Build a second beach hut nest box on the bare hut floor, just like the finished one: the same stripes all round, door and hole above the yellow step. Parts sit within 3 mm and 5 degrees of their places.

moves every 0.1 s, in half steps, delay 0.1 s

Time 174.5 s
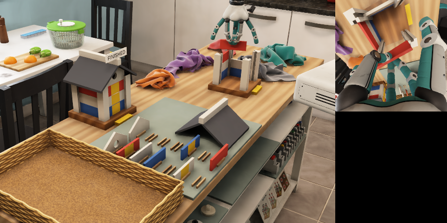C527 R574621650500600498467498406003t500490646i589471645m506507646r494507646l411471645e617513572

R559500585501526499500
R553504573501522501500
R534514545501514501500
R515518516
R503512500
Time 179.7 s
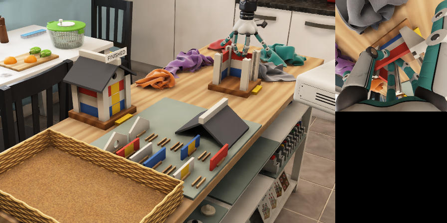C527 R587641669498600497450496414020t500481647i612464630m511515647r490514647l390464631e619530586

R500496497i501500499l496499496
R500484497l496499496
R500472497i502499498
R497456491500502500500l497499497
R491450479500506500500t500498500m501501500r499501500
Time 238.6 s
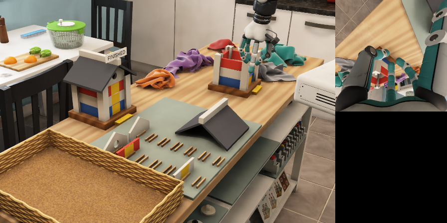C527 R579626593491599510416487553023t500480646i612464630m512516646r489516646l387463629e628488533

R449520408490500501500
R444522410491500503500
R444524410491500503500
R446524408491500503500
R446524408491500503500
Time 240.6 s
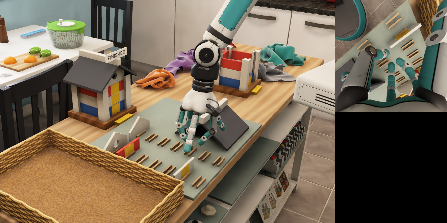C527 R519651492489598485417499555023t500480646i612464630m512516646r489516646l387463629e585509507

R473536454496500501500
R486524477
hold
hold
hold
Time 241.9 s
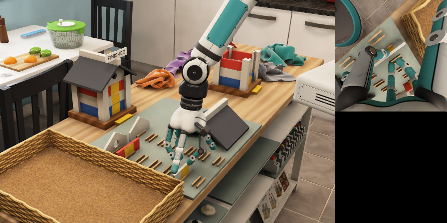C527 R514661484488598483417500556023t500480646i612464630m512516646r489516646l387463629e579516504

R503526503
R503514500t500505500m498497500r503496500
Rt500505500m498496500r503496500
Rt500505500m498496500r503496500
Rt500505500m498496500r503496500
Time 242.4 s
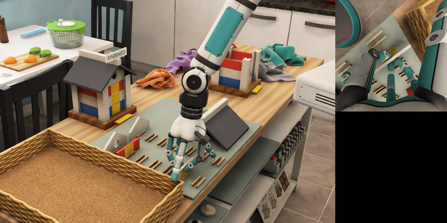C527 R514665484488598482417500556011t500487647i612464630m509512646r492511647l387463629e577518503

Rt500505500m497496500r503496500
Rt500501499m499499499r501499499
Rt500512492i499500500m494492494r506491493l501501501
R503498500t500522483i497501503m488484486r512483485l504502504
R501488501t500529477i494502505m484479481r516478480l507502506
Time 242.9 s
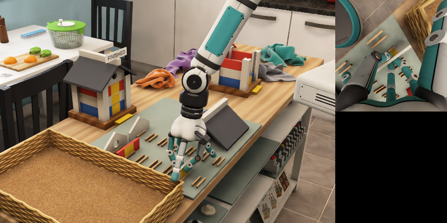C527 R514664484488598482417500556006t500490646i610464631m507509646r494509646l388464630e577518503

R501476501i494502505m485480482l506502505
R503456500t500527479i494502505l506502505
R506442503i494502505m486480483r514478482l506502505
R516442526l506502505
R528452553500498500500
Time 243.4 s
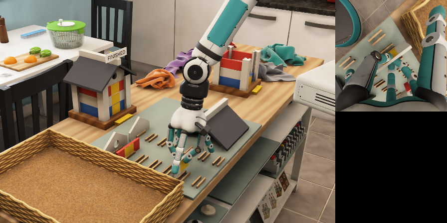C527 R514655485488598482417500556004t500491645i602467639m506509645r494509646l396466637e583510506

R539462576
R544468590
R546470594
R549470595
R549470595501498499500
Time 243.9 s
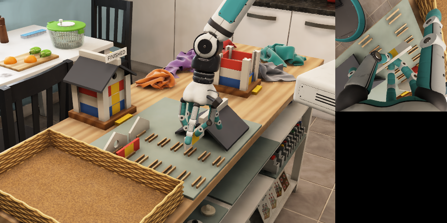C527 R525645507488598482417500555004t500491645i600467640m506509645r494509646l400468640e594501517

R549470595
R549472595
R549472595
R547470596
R550470596501498499500
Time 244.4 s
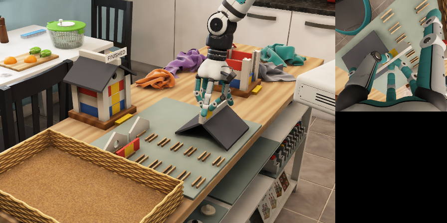C527 R537637533488598482416500554004t500491645i600467640m506509645r494509646l400468640e606495527

R549470595
R547470596
R547470596
R547470596501498501500
R549470595
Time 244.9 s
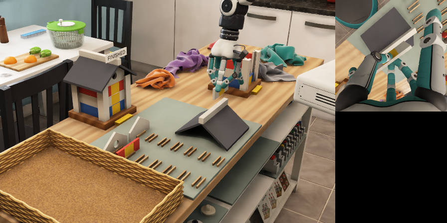C527 R550629559488598482416500554004t500491645i600467640m506509645r494509646l400468640e615493534

R550470596
R549470597t500526480m487479483r514478481
R547470596501498499500
R547472596
R547474596
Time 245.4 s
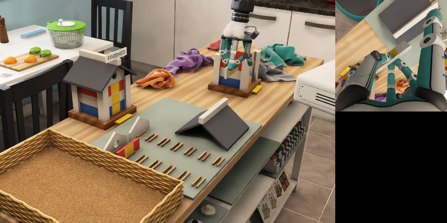C527 R562622586488598482415499552004t500491645i600467640m506509645r494509646l400468640e621493542

R550482596
R550490596
R549496597501498499500
R549502597
R551506597
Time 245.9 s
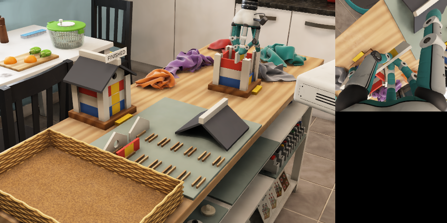C527 R575619612489598481414500551004t500491645i600467640m506509645r494509646l400468640e623498554

R551506597
R550506596
R549506595r513477481
R546508592501498499500
R540512580
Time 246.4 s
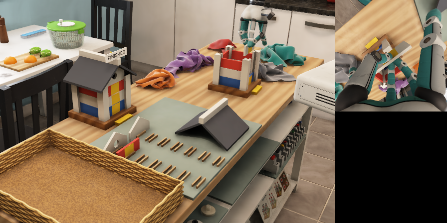C527 R589621642489598481414500551004t500491645i600467640m506509645r494509646l400468640e625509570

R527518549
R512520519501500501500
R501512501
hold
hold
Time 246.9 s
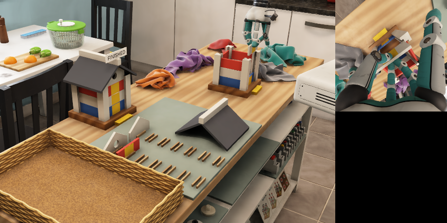C527 R592625649489598481414500550004t500491646i600467640m506509645r494508646l400468640e626513576

hold
hold
hold
R502498496
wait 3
R500500497501500501500
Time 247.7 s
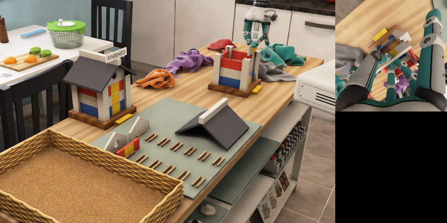C527 R592625648489598482414500551004t500491646i600467640m506509645r494508646l400468640e626513575

R500504497503500503500
R503504497504500504500
R503504497503500506500
R503504497
R503504497
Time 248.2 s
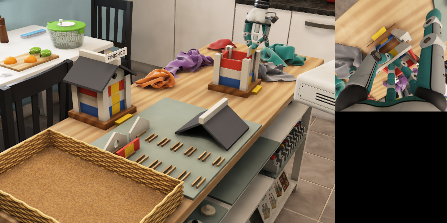C527 R592627648485598484414496550004t500491646i600467640m506509645r494508646l400468640e627512575

R501506499
R500508497
R500508497
R501504499
R501500499
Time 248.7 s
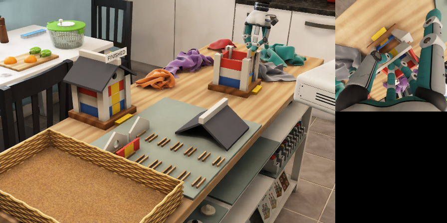C527 R592629648486598484414496550004t500491646i600467640m506509645r494508646l400468640e627513576

hold
hold
R501510499t500521485m491482487r509480485
R501526499501500501500t500516489m493486490r507483489
R503540497506500506500t500513492m495488493r505486491
R503546497508500512500t500512493m496490494r504488493
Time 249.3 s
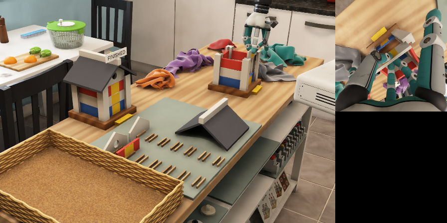C527 R592633648485598485414494550004t500490646i600467640m506508645r494508646l400468640e627515577

R503550497510500516500t500510494m497491495r503489494
R503552497511500517500t500510495m498492496r502490495
R503550497510500513500t500509495m498493496
R503548497t500508496r502491495
R500534497503500503500m499493496
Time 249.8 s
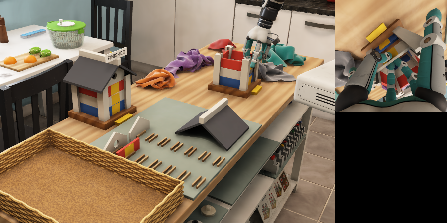C527 R593647648473596492415480549006t500490646i600467640m507509646r493509646l400468640e628519581

R499518499t500506497m499495497r502493496
R501506499t500502499m500498499r501498499
Rt500499500m500501500r500501500
hold
Rm500501500r499500500
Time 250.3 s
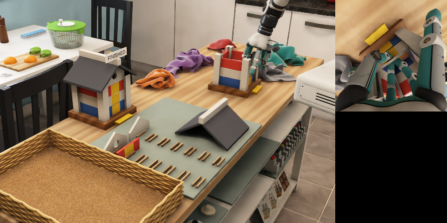C527 R592651648472596493415479549008t500488647i600467640m507511646r493510647l400468640e628520582

Rt500499500m501500500r499500500
Rt500497499m502502499r498502499
Rt500494499i504499497m504504499r496505499l496499497
Ri507498495m503504500r497504499l494498495
Rt500497500r498503500
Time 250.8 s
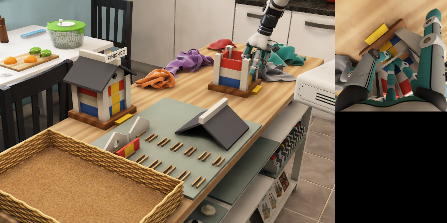C527 R592651648472596493415479549016t500484646i601467639m510513645r490512646l399467639e628520582

Rt500499501i506498495m500501501r500501501l492497494
Rm500500501l492497493
Ri504499497l493498494
Ri504499497
Ri504499497
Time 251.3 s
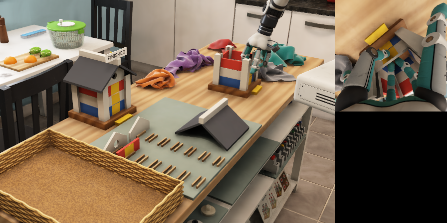C527 R592651648472596493415479549020t500482647i608465633m511515647r489514647l388464630e628520582

Ri504499496
R501488499i504499496
R501476499i503499497
R500456497
R500440497
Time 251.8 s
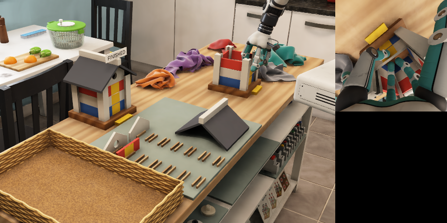C527 R592647648472596493415479549020t500482647i612464630m511515647r489514647l388464630e629517580

R500430492
R496432479t500499500m501501500r499501500
R487440449497502500500t500498500r499502500
R478450419496502498500
R471456403497500497500
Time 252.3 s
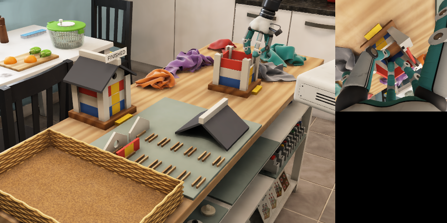C527 R590629638472596492416480550023t500480647i613464629m511515647r489516647l388464630e629505567

R466460403497500497500
R458472407494500497500
R450488412
R437504419496500498500
R428514422496500498500
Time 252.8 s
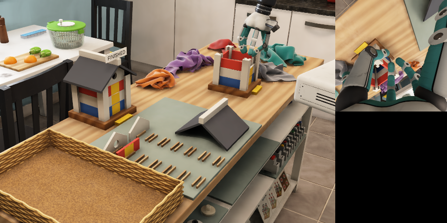C527 R579624615475596490416483551023t500480647i613464629m512516647r488516647l388464630e626496552

R424518423496500498500
R424520423496502498500
R424520426496502498500
R424520426
R424520423496500498500
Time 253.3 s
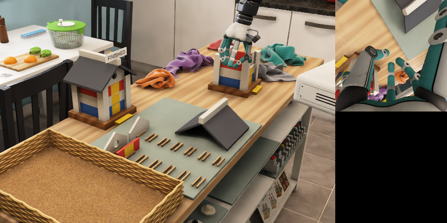C527 R557630595477597487416487552023t500480647i613464629m512516647r488516647l388464630e616497547

R424520423
R424520426497500500500
R424520426497500500500
R424520426496502498500
R424520426496502498500
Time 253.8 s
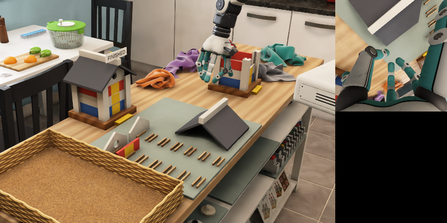C527 R536636574479597485416490553023t500480647i613464629m512516647r488516647l388464630e603501542

R424520426
R425520425497500500500
R425520425496500498500
R424520426496500498500
R424520426
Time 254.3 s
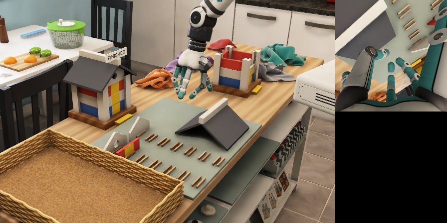C527 R515642553482597482416494554023t500480647i613464629m512516647r488516647l388464630e589508536

R424520426497502500500
R424518426496502498500
R424518426
R425520425496500501500
R425520425494500500500
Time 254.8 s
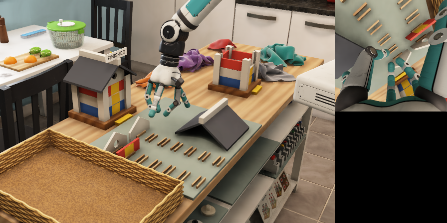C527 R493648532484597480416497555023t500480647i613464629m512516647r488516647l388464630e576520528

R425520427496500498500
R427522429
R443530443497502500500
R464534462
R483522483
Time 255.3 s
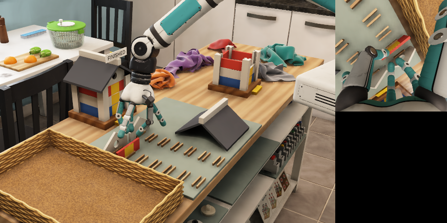C527 R474656514486596478417501556023t500480647i613464629m512516647r488516647l388464630e565536521

hold
hold
hold
hold
hold
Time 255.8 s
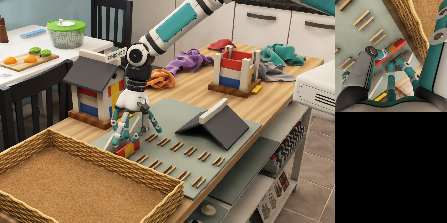C527 R473658513485596477417500556023t500480647i613464629m512516647r488516647l388464630e565537520

hold
R504496502
hold
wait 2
R503512500
R503528500t500502500m499498500r501498500
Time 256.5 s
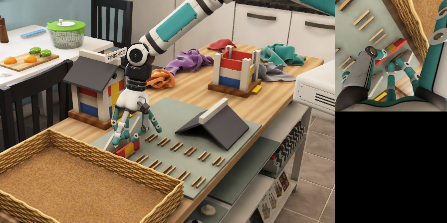C527 R473660513485596477417500556023t500480647i613464629m512516647r488516647l388464630e564537521

R503532500t500506500m497496500r503496500
R503524500r503495500
R501512499t500506500m496495500r503495500
R504502499t500506500m496495500r503495500
Rt500506500m496495500r504495500
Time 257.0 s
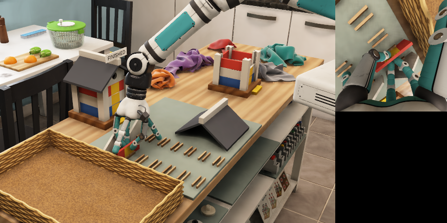C527 R473665513485596477417500556010t500487647i613464629m508511647r492511647l388464630e563541521

R503496500t500506499m496495499r504495499
Rt500506496m496495496r504495496
Rt500517488i496501504m490486489r510487489l504501503
Rt500527479i494502505m485479481r515480482l506502505
R503496500t500529477m484478480r516478480l506502505
